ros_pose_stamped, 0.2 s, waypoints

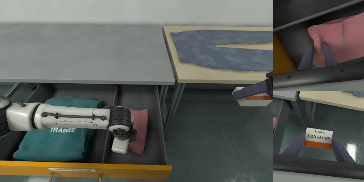R 432 -358 306, 50 0 -87, 1 -100 0, 78. L 393 40 31, 15 -3 -99, 97 -19 15, 28. Base. Head 0 46. Camera 151 0 612, 70 0 -72, 0 -100 0
right_pose: {position: {x: 0.4320, y: -0.3584, z: 0.3059}, orientation: {x: -0.966, y: -0.002, z: -0.259, w: 0.001}}
right_gripper: {position: 0.0779}
left_pose: {position: {x: 0.3930, y: 0.0401, z: 0.0314}, orientation: {x: 0.771, y: 0.633, z: 0.048, w: 0.058}}
left_gripper: {position: 0.0281}
base: {forward: 0.0000, left: 0.0000, turn_left: 0.000}
head: {pan: 0.001, tilt: 0.798}

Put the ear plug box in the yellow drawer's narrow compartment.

right_gripper: {position: 0.0744}
left_pose: {position: {x: 0.3839, y: 0.0451, z: 0.0315}, orientation: {x: 0.774, y: 0.630, z: 0.039, w: 0.045}}
left_gripper: {position: 0.0321}
head: {pan: 0.000, tilt: 0.798}
